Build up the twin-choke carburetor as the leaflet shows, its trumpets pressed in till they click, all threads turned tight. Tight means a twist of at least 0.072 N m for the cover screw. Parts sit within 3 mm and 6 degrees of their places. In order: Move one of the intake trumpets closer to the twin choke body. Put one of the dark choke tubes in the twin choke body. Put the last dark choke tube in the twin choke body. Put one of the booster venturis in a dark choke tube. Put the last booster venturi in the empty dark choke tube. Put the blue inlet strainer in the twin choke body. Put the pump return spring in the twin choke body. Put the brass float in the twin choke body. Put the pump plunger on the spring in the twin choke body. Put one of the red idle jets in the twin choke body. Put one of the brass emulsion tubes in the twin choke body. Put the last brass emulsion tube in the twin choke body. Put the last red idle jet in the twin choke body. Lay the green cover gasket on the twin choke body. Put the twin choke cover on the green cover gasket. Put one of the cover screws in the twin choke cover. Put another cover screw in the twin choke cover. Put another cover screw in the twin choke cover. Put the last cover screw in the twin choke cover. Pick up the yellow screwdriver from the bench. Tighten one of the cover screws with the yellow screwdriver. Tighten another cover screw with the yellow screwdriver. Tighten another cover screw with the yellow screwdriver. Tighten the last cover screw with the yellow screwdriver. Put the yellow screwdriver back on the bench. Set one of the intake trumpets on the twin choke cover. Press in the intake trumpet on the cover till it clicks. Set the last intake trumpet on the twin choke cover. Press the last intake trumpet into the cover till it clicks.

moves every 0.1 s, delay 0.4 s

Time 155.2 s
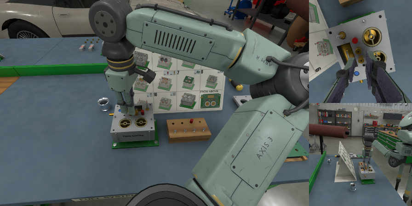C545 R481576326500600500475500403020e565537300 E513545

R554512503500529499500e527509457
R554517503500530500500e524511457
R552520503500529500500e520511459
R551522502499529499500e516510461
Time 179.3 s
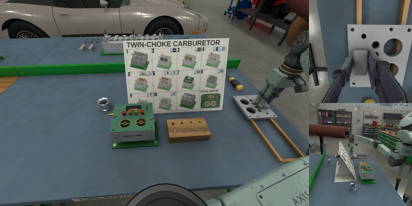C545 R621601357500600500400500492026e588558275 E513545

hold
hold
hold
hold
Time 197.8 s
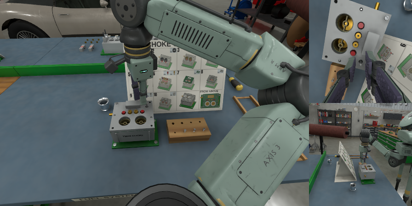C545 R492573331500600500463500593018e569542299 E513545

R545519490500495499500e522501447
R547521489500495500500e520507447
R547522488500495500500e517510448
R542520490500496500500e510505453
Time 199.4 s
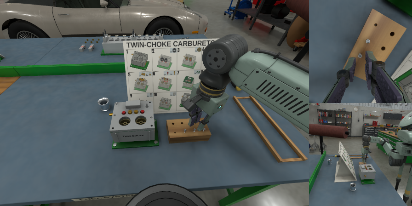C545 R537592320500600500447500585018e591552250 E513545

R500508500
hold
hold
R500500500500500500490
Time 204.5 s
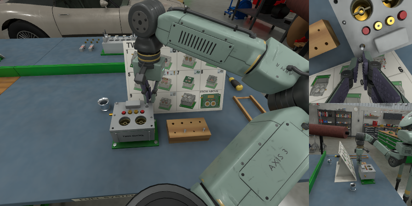C545 R496580340500600500405500531008e572541295 E513545

R502501499500543500500e501494493
R502501499500543500500e502499497
R502501498500544500500e502498496
R502501498500543500500e502500497
R501501498500543500500e501497496
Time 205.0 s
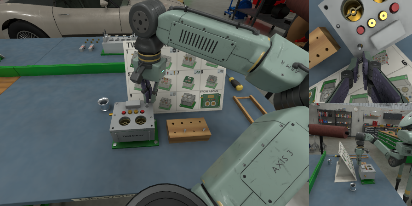C545 R497580339500600500420500560008e572538293 E513545

R501501498500540500500
R501501499500526500500
hold
hold
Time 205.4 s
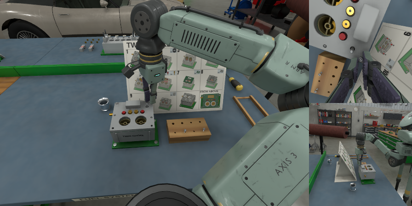C545 R497580339500600500465500594008e572538292 E513545

hold
R500501500500499499506
hold
hold
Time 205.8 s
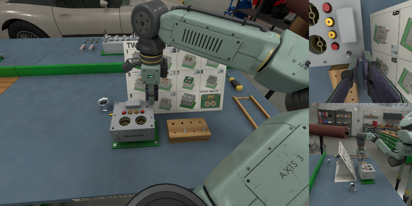C545 R497581338499600500503500600008e572535289 E513545

R500500500500500500500
R500494500
R500486500
R503481498500497500504
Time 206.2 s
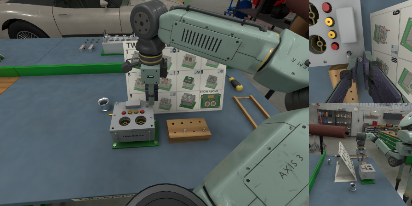C545 R497581338500600500502500600014e572535289 E513545

R507482496500493500500
R514490491500488500500
R522502486500484500500
R530513482500479500500
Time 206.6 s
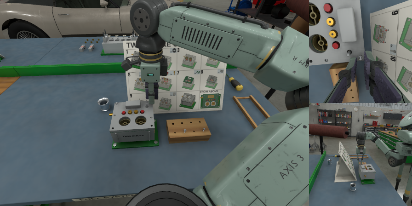C545 R497577338500600500502500600014e571533289 E513545

R536520479499475500500e527533476
R538524477499473500500e526524462
R537525476500474500500e521513452
R532524479500476499500e516509454
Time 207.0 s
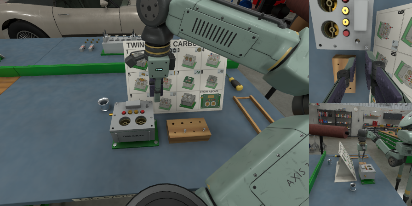C545 R505575333500600501483499599018e578541284 E513545

R527522483500479499500e510508462
R519518489499485500500e507508474
R512514493499491500500e504505483
R506509497500495500500e501501491
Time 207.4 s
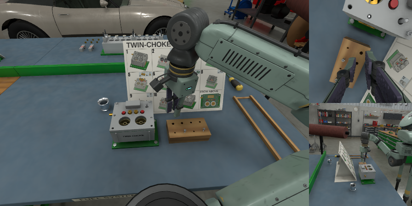C545 R521585324500600501447499585018e588549266 E513545

R502504498
hold
hold
hold
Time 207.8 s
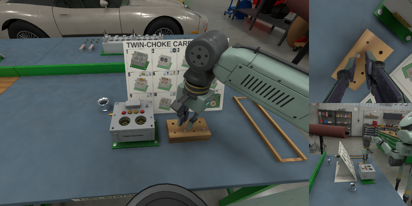C545 R527591320500600500432500573018e590551258 E513545

R501505500
R501509500
R501511500
R500509500
R500505500
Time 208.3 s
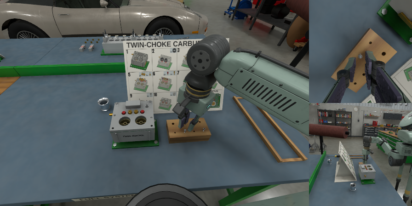C545 R528593319500600500431500572018e590552256 E513545

R500502500
hold
R500500500500500500490
hold
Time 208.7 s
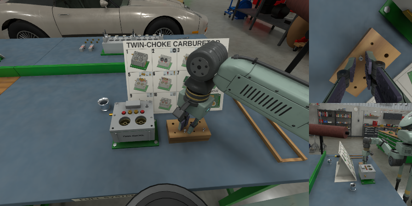C545 R528597319500600500431500572018e591554256 E513545

hold
hold
hold
hold
hold
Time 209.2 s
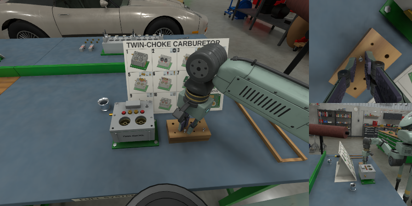C545 R528597319500600500431500572013e591554256 E513545

hold
R500497500
R500494500
R500492500
R500490500500499500500
R499489500500490500500
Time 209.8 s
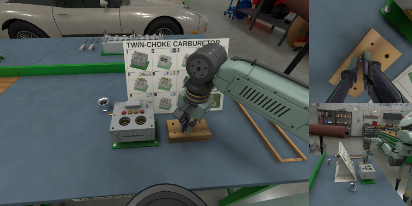C545 R528597319500600500431500572008e591554256 E513545

R497489500500479500500e498494502
R495490499500471500500e497491502
R494490498500467499500e496488501
R494491498500465500500e497493503
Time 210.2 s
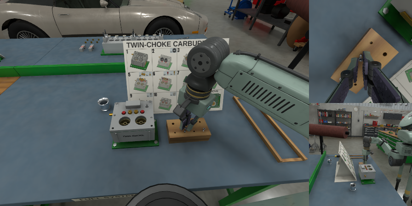C545 R528593319500600500429500571008e591552256 E513545

R493491498499464500500e499499507
R493491498500464500500e498496505
R492492498500465500500e498498508
R492492497500466500500e498497506
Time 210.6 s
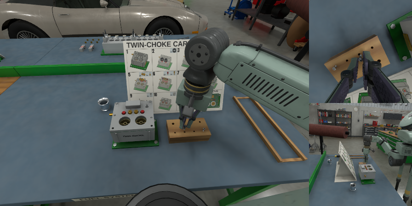C545 R526588319500600500404500528008e589548258 E513545

R492492498500465500500e498497506
R492492498500465500500e499500509
R492492498499465500500e498496507
R492493498499466500500e498499509
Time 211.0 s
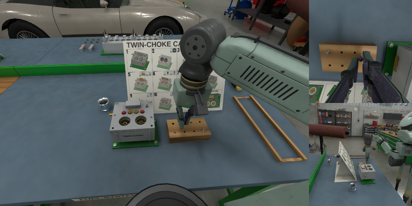C545 R523584317500600500403500476008e588548261 E513545

R492493498500465500500e498499508
R492493498500465500500e498498507
R491492498500465500500e497494506
R491493497500465500500e497496507
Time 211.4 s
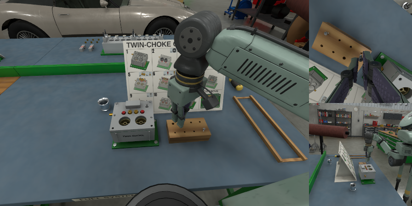C545 R519581317500600500428500431008e587547264 E513545

R491493497500465500500e498501511
R491494497500466501500e497499508
R491494498500465501500e496498509
R491494498500465500500e496494506
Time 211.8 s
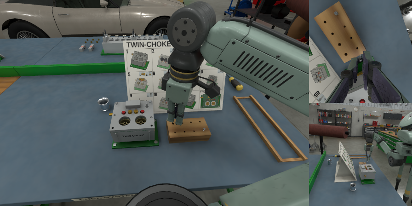C545 R516578316500600500472500404008e586545267 E513545

R491494498500465500500e496499512
R491494497500464500500e496499511
R490495497500465500500e496499511
R490496497500466500500e495502515
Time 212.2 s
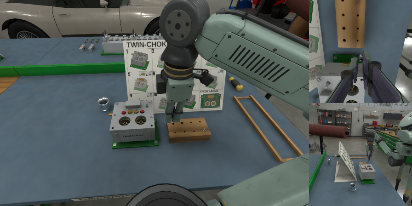C545 R512575314500600500523500403008e585544271 E513545

R490496497500465500500e495499512
R490497498500466500500e495499511
R489498497500465500500e495496508
R489500497499465500500e495502514
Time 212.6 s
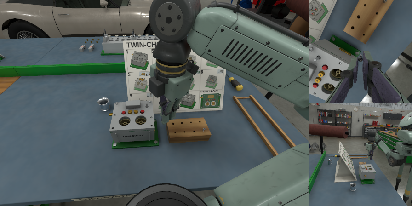C545 R507573313500600500569500428008e583544277 E513545

R489501497500465500500e495502514
R489502497500465501500e496503512
R490503497500467501500e496501509
R492506497500477500500e497499505
